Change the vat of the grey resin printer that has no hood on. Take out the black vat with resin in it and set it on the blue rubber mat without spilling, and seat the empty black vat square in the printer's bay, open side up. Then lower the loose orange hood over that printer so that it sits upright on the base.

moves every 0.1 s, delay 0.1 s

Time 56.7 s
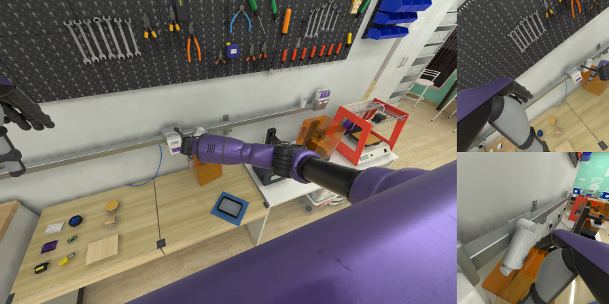C543 R461703467473588539582500557168t529473712i537688716m507684719r478683713l449685678e558616362 L364578347500600500535500407168t526519716i537318718m507317719r478316713l451319680e297549230

R498487476t492525504l503498501e494499499
R498494467e495503497
R497498458e497508494
R497499450t491523504i499479507r501496501l504497501e497511493
R496498448e495512491
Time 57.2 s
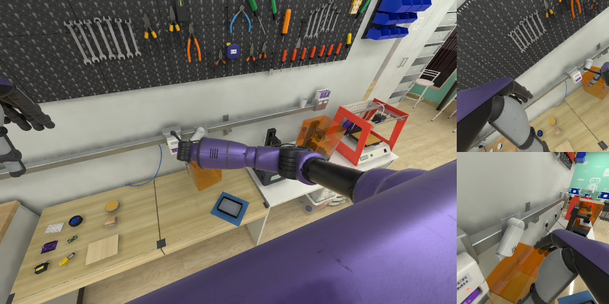C543 R460699451473588539582500557168t529475713i537690715m507685719r478685712l450686677e564618361 L363578347500600500535500407168t526519716i537318718m507317719r478316713l451319680e297549230

R497498450e495511491
R500496458499499499500t490523503r500495501l504498501e497507494
R504492468498498499500i499483505m502491501e502504498
R510485479498496500500e511499503
R516480486498494500500e520494507
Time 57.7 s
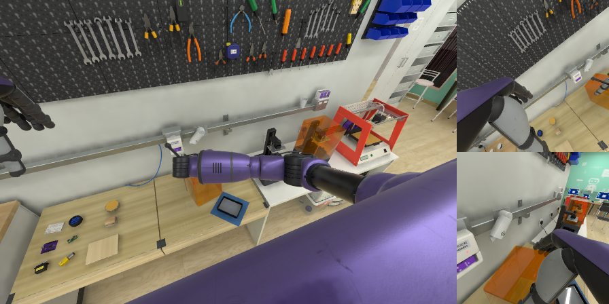C543 R460697429472588539581499558168t527476713i538686717m506685719r479685712l451686676e569624358 L364578347500600500535500407168t526519716i537318718m507317719r478316713l451319680e297549230

R524472494499492500500e531487511
R530465499499490500500e540482514
R536460503499489499500e548478514
R538458504498488499500e551475513
R539456505499488500500e553472510
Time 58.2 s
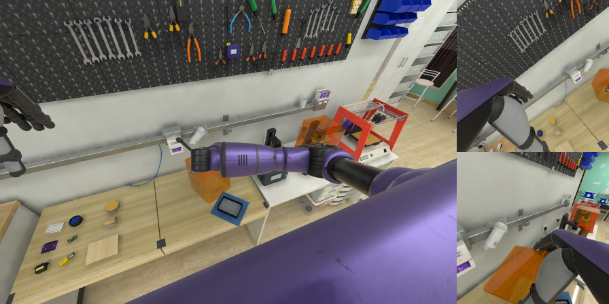C543 R474681427466588534570499572168t527476713i538687717m507685719r479685712l451687676e591618363 L363578347500600500535500406168t526519716i537318718m507317719r478316713l451319680e297549230

R539455505499488500500e552470507
R539455504499488499500t491520503i498483505m502490501r499494502l504497502e551469504
R539456504499488499500e550468501
R539455504500489500500e550467497
R540455504500489500500r499493502l503498501e549466494
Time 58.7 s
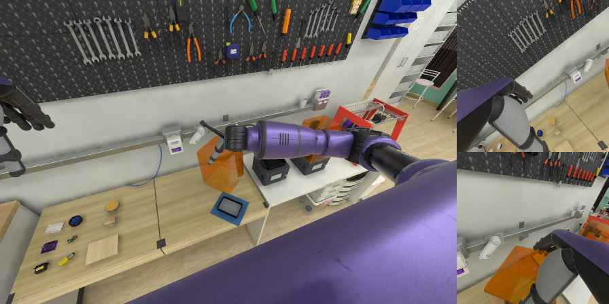C543 R494659429460588525551499586168t525476713i537686717m507685719r479686712l452687676e624602365 L363578347500600500535500406168t526519716i537318718m507317719r478316713l451319680e296549230

R540454504500488500500e548466490
R539455504500488500500e546466487
R539454504500489500500e543465485
R540454504500489500500t495520504e541467482
R540454504500488500500e538467480
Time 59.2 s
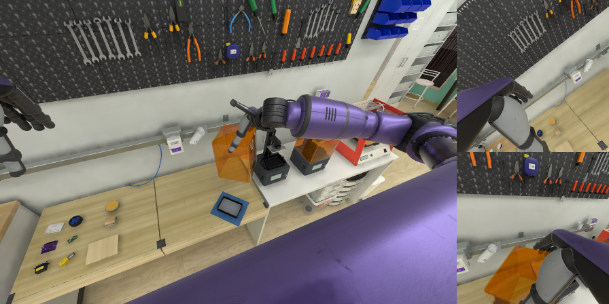C543 R514637430455588515531500595168t524476713i537686717m507685719r479686712l452688675e653583356 L363578347500600500535500406168t526519716i537318718m507317719r478316713l451319680e296549230

R540454505501488500500e534468479
R540455506501489500500
R541456507501489501500t497521504i499484505r498493502l502498501
R542460511501488501500
R545463517501488501500m503490502l502503498
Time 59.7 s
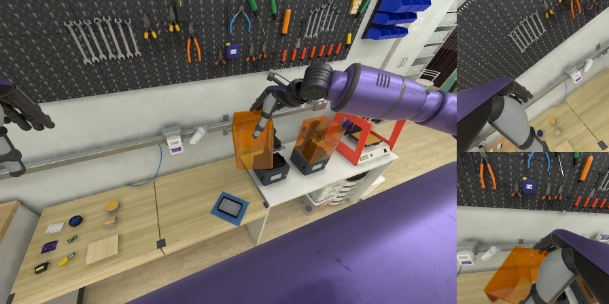C543 R534615433454589503507500600168t524475713i537686717m506685719r479686712l452688676e676564341 L363578347500600500535500406168t526519716i537318718m507317719r478316713l451319680e296549231

R546469523501488501500
R547474529501489501500t497520504l502503497
R546482534502490501500
R545488537502490501500t498520504i499485505m503490501l498500500
R543493537502491500500l498503498
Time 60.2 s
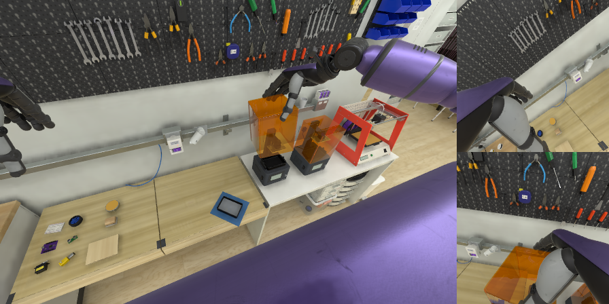C543 R558603446454588490480501598168t524476713i537686717m507685719r478686712l453691672e685557330 L363578347500600500536500407168t526519716i537318718m507317719r478316713l451319680e296549230

R541495537502492500500e482509523
R535497532502494500500e480508525
R529496526503496500500r499493502l500503498
R520496517503498499500
R514497510502500498500
